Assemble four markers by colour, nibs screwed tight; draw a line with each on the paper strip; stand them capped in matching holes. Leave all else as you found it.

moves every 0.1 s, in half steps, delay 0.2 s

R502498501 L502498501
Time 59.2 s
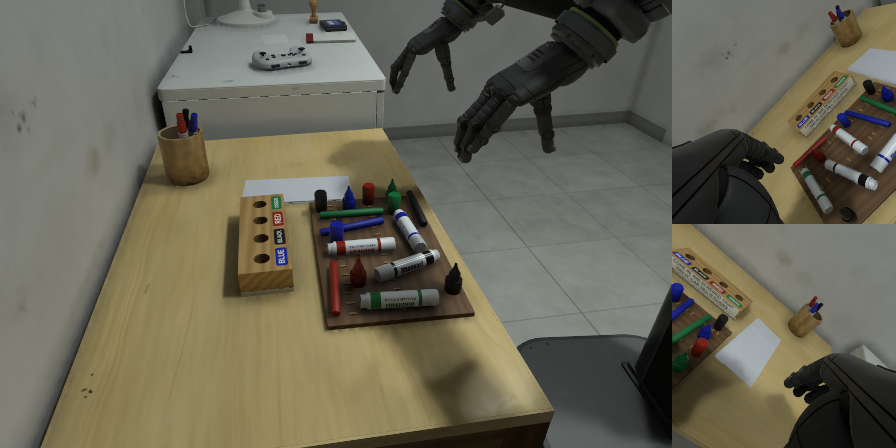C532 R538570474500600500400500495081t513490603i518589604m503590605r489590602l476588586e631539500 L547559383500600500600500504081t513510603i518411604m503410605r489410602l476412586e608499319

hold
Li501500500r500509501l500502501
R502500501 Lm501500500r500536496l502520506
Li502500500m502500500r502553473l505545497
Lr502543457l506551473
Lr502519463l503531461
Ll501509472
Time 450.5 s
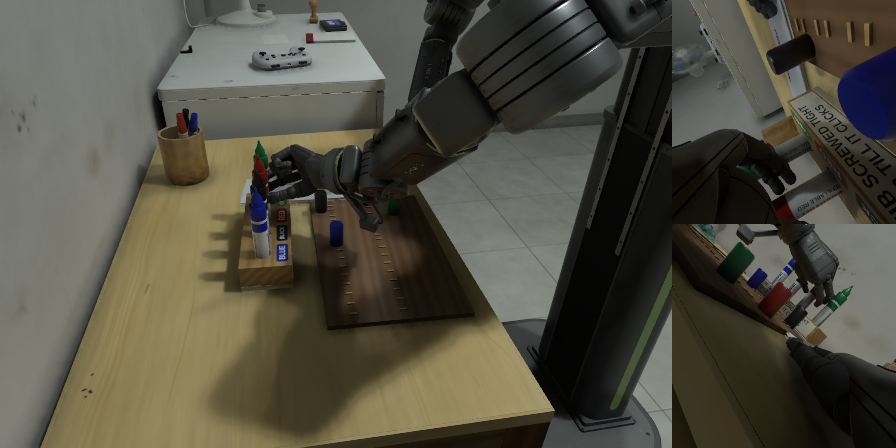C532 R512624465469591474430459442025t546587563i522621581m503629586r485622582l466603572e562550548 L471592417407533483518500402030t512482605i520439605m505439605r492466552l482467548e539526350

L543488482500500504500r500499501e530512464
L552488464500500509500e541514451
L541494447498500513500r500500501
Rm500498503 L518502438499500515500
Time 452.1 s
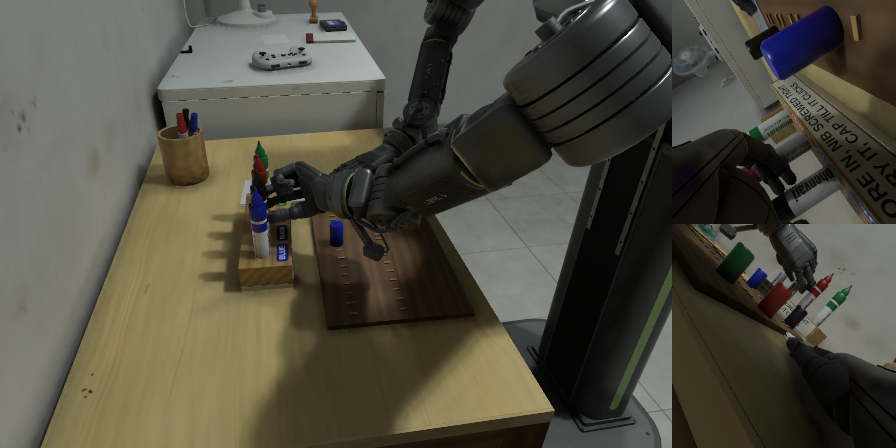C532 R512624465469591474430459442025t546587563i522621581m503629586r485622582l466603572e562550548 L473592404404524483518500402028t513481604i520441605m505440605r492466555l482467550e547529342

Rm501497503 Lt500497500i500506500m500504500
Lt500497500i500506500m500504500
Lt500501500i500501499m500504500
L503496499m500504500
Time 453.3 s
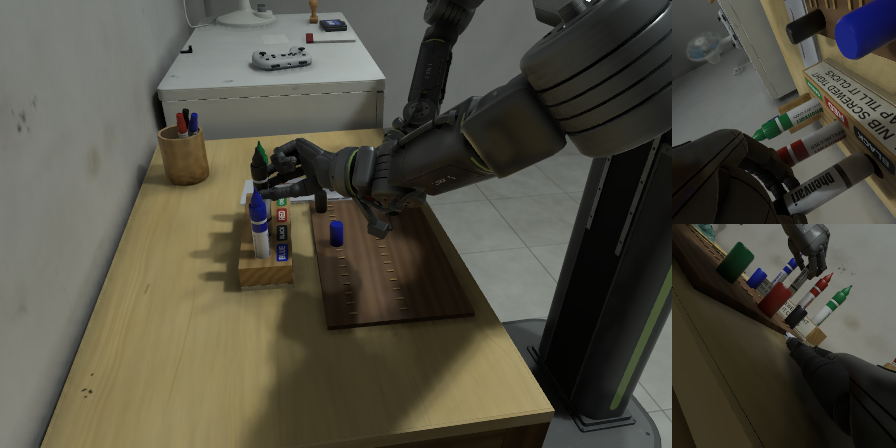C532 R512624465469591474430459442025t546587563i522621581m504629586r485622582l466603572e562550548 L474582405406528483521512403015t512476604i520448605m506448605r492466553l482467548e548526338

L539458551603484479500i499509497r500500498l500500498
Rm500497503 L538466562607488476500
L534478574607490472500m499508497r500500498l500500498
L531486579606492469500
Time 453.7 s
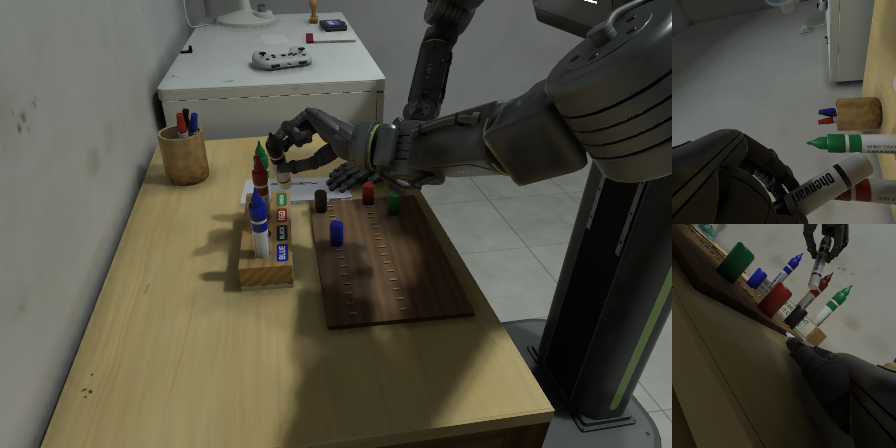C532 R512624465469591474430459442025t546587563i522621581m504629586r485622582l466603572e562550548 L480574412411545494533557425015t512477604i520449605m505449605r492467551l482467546e552529336

L528496586605492466500e503568551
L523506591604492463500e502570562
L518516592603492461500r500499499l500499499e502572571
L513524592602492458500
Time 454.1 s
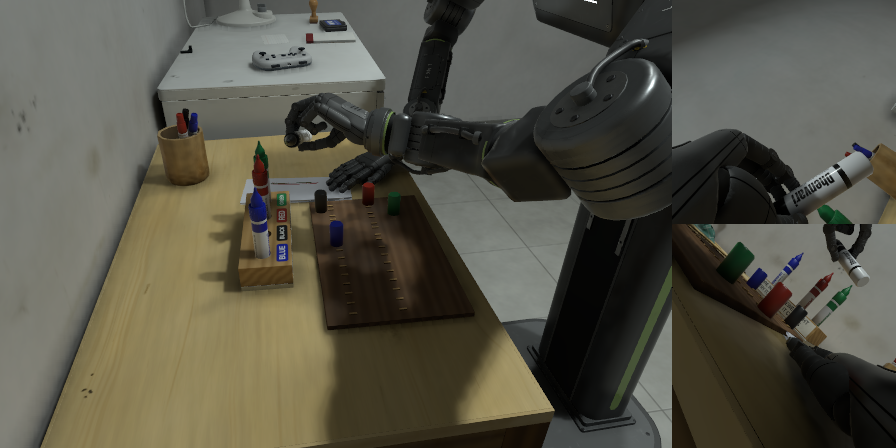C532 R512624465469591474430459442025t546587563i522621581m504629586r485622582l466603572e562550548 L485573427420556522550582472015t512477604i520449605m505449605r492467549l482467544e554540341

L507530587600490454500
R502500501 L503536582599488452500
L497544575597484451500r499499499l500499499
L494550569596480448500e522556588
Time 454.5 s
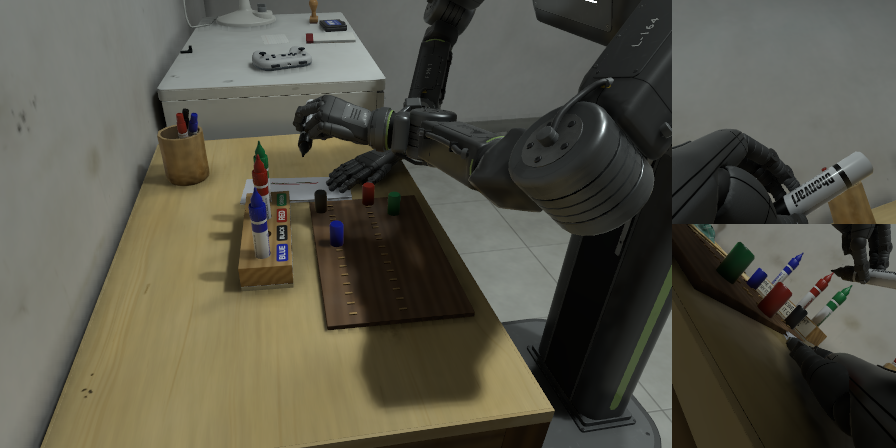C532 R512624465469591474430459442025t546587563i523621581m504629585r485622582l466603572e562550548 L487577443432552552570568522015t512477604i520449605m505449605r492466548l482466543e555553354

L486554558593476446500
Rm500498503 L482556549589472444500
L477558536585470444500
L477556524577468447500
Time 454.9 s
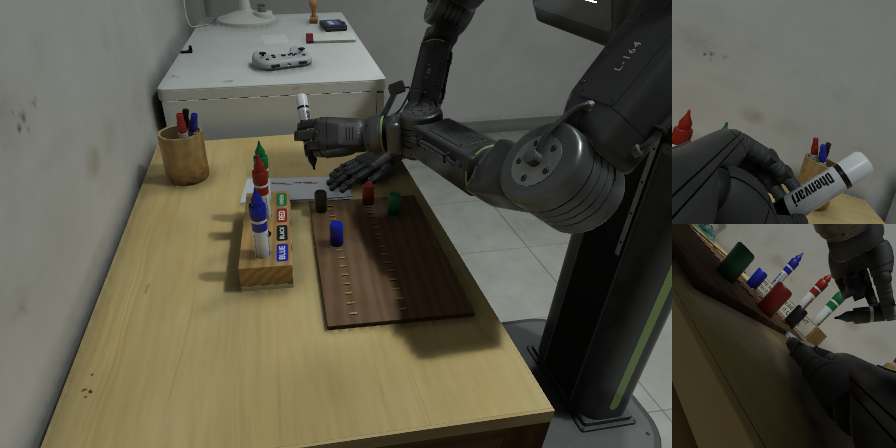C532 R512624465469591474430459442025t546587563i523621581m504629585r485622582l466603572e562550548 L486585455439537570579522557015t512477604i520449605m505449605r491465547l482465543e559563369

L480546512561472455500
L487532504544478466500
L493518501523488481500
L498506499511494492500
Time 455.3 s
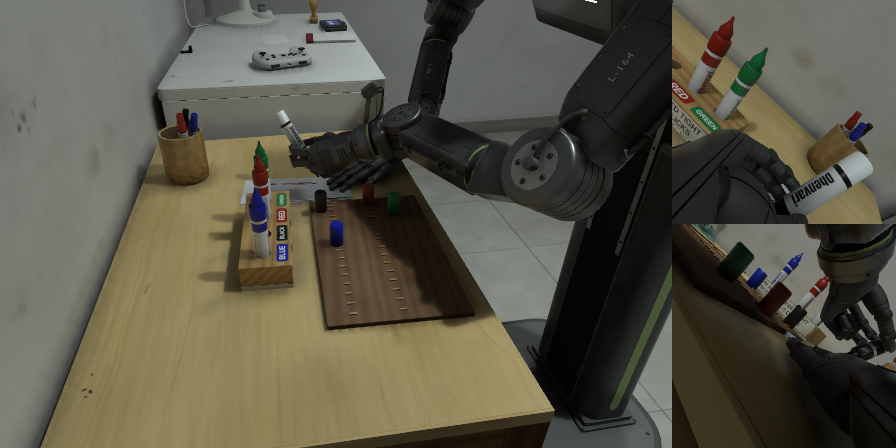C532 R512624465469591474430459442025t546587563i522621581m504629586r485622582l466603572e562550548 L481594460435524573567472569015t512477604i520449605m505449605r491465547l482465543e563568381

Rm499497503
hold
L501498498
Rm500497502
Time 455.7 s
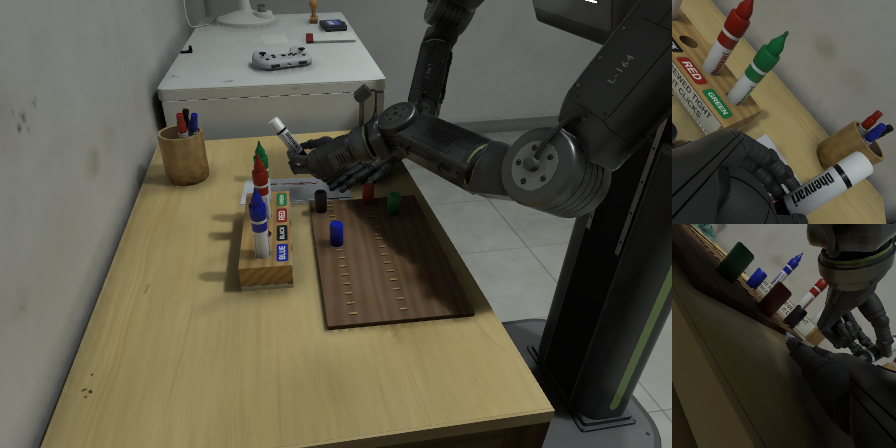C532 R512624465469591474430459442025t546587563i522621581m504629586r485622582l466603572e562550548 L481595460434522572562463569015t512477604i520449605m505449605r491465547l482465543e564569384

hold
hold
hold
Rm500497504
